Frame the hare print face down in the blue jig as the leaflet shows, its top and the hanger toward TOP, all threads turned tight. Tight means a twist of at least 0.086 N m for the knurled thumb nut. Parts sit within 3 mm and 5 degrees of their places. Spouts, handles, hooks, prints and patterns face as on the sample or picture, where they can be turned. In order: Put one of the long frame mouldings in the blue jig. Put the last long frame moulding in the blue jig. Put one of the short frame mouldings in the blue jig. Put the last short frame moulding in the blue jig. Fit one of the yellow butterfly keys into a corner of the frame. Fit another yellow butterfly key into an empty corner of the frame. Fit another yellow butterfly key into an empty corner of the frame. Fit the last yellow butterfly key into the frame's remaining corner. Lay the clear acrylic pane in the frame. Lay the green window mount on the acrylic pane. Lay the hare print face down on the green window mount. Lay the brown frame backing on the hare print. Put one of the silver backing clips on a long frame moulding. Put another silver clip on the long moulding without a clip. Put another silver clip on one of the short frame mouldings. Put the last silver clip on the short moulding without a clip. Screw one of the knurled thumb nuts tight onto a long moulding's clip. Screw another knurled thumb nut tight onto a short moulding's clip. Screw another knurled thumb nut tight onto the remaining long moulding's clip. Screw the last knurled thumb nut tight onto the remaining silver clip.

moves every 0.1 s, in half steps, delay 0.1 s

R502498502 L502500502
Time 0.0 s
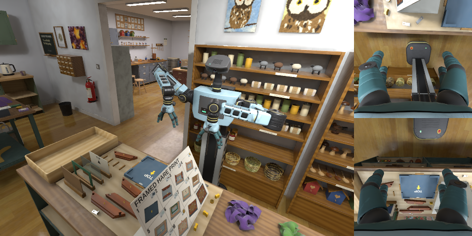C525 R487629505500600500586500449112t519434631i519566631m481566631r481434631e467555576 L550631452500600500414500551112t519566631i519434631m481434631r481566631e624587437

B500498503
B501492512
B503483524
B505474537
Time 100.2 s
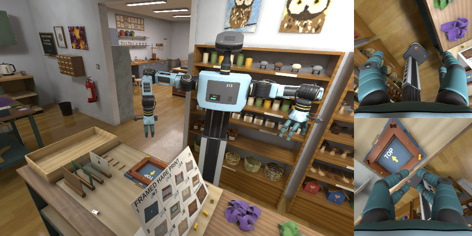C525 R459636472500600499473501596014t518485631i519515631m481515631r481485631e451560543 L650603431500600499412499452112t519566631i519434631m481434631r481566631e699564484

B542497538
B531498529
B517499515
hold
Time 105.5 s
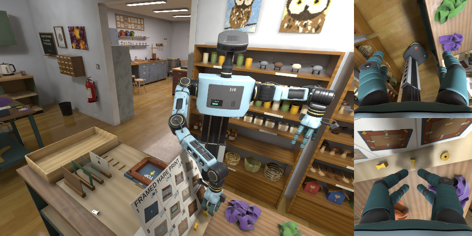C525 R544677380499600500569500572017t518484631i519517632m481517631r481483631e503600441 L655604419500600500418500442112t519566631i519434631m481434631r481566631e698564481

R493544507500498498500
R495554507
R497552506
R497540505
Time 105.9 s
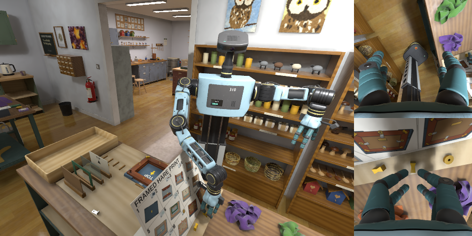C525 R544683381500600500568500573017t518484631i519517632m481517631r481483631e505601442 L655604419500600500418500442112t519566631i519434631m481434631r481566631e698564481

R499524504
hold
hold
hold
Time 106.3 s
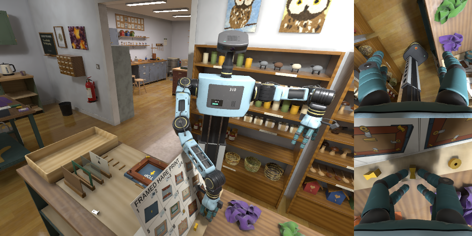C525 R544689381500600500568500573017t518484631i519517632m481517631r481483631e509603442 L655604419500600500418500442112t519566631i519434631m481434631r481566631e698564481

hold
Rt500505500i500494500m500495500r500506500
hold
Rt500505500i500494500m500495500r500506500
Rt500505500i500494500m500495500r500506500
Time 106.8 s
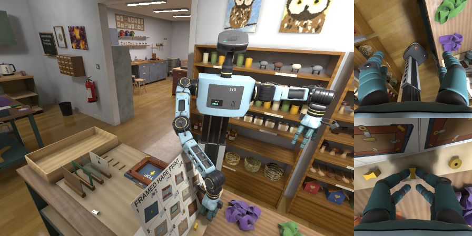C525 R544689381500600500568500573009t518488631i519512632m481513631r481488631e509603442 L655604419500600500418500442112t519566631i519434631m481434631r481566631e698564481

Rt500505500i500494500m500495500r500506500
Rt501500500i500499499m500495500r500506500
Rm500495500
Rt500507497i500488495m500492497r500508496
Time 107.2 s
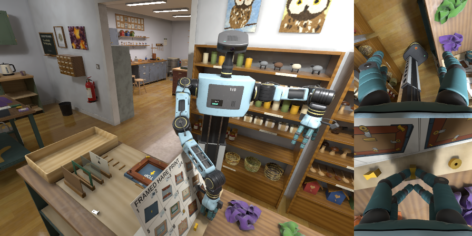C525 R544688381500600500568500573006t519489632i519511632m481508631r481494632e509603442 L655604419500600500418500442112t519566631i519434631m481434631r481566631e698564481

Rt500518492i500474487m500479488r500521487
Rt499525485i500464476m500468476r500532475
R499490504t500526484i500462473m500466474r500534473
R499474504m500467475r500533474
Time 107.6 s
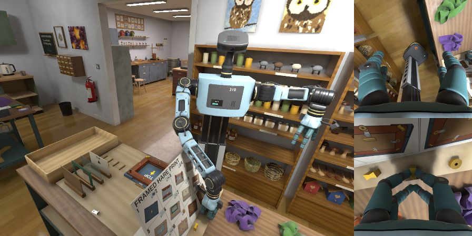C525 R544689381500600500568500573001t518492630i519509631m481506630r481496630e509603442 L655604419500600500418500442112t519566631i519434631m481434631r481566631e698564481

R509462521500502500500t500524486
R525456551500508500500
R542458583500512500500
R549458608500516500500
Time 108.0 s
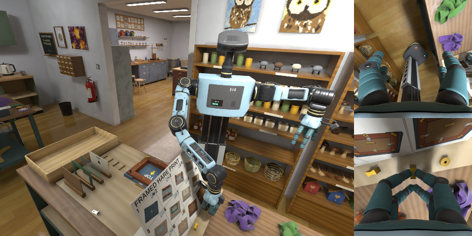C525 R546683385500600499570500571001t518492630i519509631m481506630r481496630e503602443 L655604419500600500418500442112t519566631i519434631m481434631r481566631e698564481

R549458623502518500500
R546458629502520500500
R538458632502520500500
R530458633502520500500
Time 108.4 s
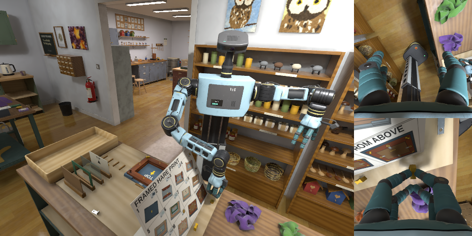C525 R554676404500600499577501564001t518492630i519509631m481506630r481496630e494605447 L655604420500600500418500442112t519566631i519434631m481434631r481566631e698564481

R519460637502518500500
R505460639502518500500
R489464639502518500500
R470466637504520499500
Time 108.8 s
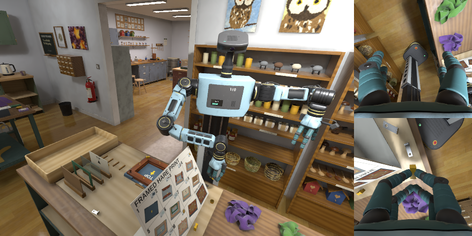C525 R557669425500600499583501556001t518492630i519509631m481506630r481496630e487607452 L655604419500600500418500442112t519566631i519434631m481434631r481566631e698564481

R449472630504520499500
R427480619502520500500
R405490602502520500500
R388502582502520500500
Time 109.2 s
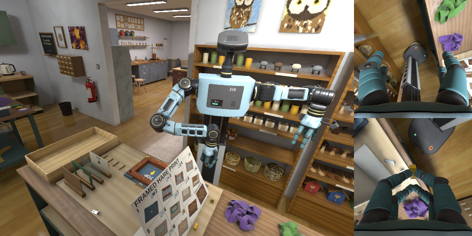C525 R549665446500600499589500546001t518492630i519509631m481506630r481496630e476609461 L655604419500600500418500442112t519566631i519434631m481434631r481566631e698564481

R375512557502518502500
R365522534502518502500
R362530513502518502500
R364536496502520500500
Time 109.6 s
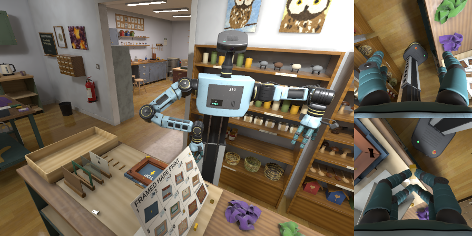C525 R529667455500600500593500536001t518492630i519509631m481506630r481496630e459601476 L655604420500600500418500442112t519566631i519434631m481434631r481566631e698564481

R371540483500518502500
R381540474500518500500
R399536473500514502500
R424528476498512500500
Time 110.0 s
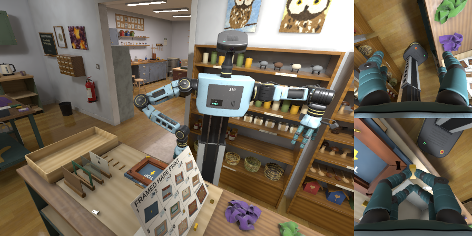C525 R508673452500600500596499527001t518492630i519509631m481506630r481496630e449589488 L655604419500600500418500442112t519566631i519434631m481434631r481566631e698564481

R451518484
hold
hold
hold
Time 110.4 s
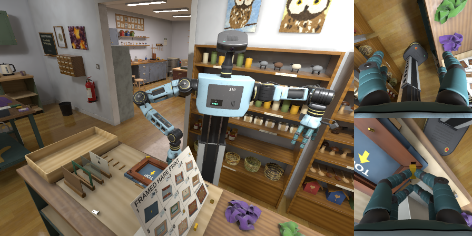C525 R500676449500600500597500523001t518492630i519509631m481506630r481496630e448585491 L655604419500600500418500442112t519566631i519434631m481434631r481566631e698564481

hold
R500500502
hold
R500500502
R502500502
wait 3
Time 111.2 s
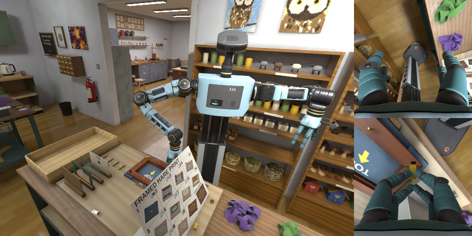C525 R501677449500600500597500523001t518492630i519509631m481506630r481496630e448586491 L655604419500600500418500442112t519566631i519434631m481434631r481566631e698564481

R500508502499502496500
R498514502499502492500
R498520502499502490500i501462472
R498520502499502490500
R501514504
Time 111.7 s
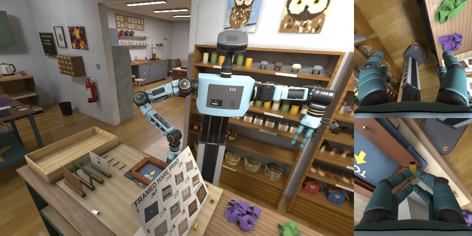C525 R501678449503600499598497522001t518492630i519509631m481506630r481496630e448586492 L655604419500600500418500442112t519566631i519434631m481434631r481566631e698564481

hold
R500502502
hold
hold
hold
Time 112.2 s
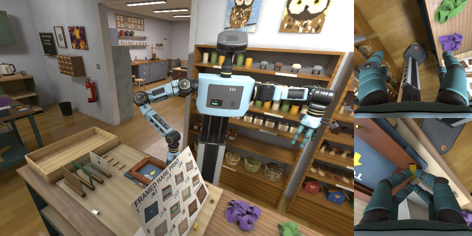C525 R501680449506600499598494521001t518492630i519509631m481506630r481496630e448586492 L655604419500600500418500442112t519566631i519434631m481434631r481566631e698564481

R500502500e501498490
R502504500502500502500e504504485
R502510500
R502512502
R500514502
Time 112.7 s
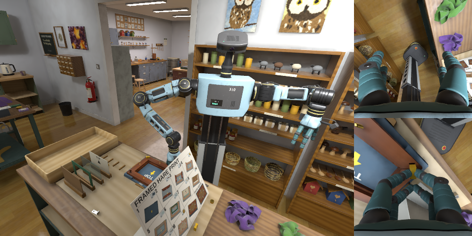C525 R501681449506600500598495521001t518492630i519509631m481506630r481496630e448586490 L655604419500600500418500442112t519566631i519434631m481434631r481566631e698564481

R498514502
R500516502
R500520502
R500520500500498500500
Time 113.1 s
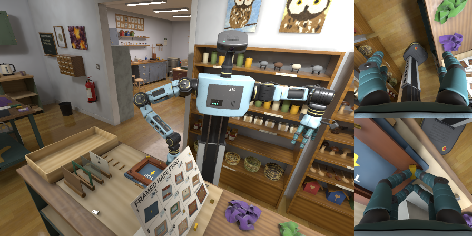C525 R501683449505600500598495521000t518492630i519509631m481506630r481496630e448587490 L655604420500600500418500442112t519566631i519434631m481434631r481566631e698564481

R500522500
R500518502500500500500
hold
hold
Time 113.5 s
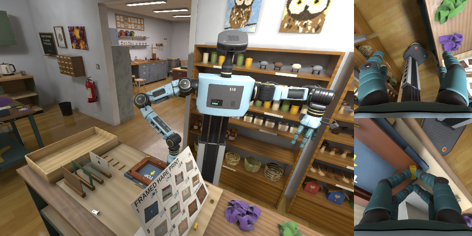C525 R501684449505600501597495522000t518492630i519508631m481506630r481496630e449588489 L655604420500600500418500442112t519566631i519434631m481434631r481566631e698564481

hold
R498508500t500513494i500479489m500482489r500518489
R498502502t500499500i500499500m500501500r500501500
R498498500t500498500i500502500m500502500r500498500
R498496500t500496500i500504500m500504500r500496500
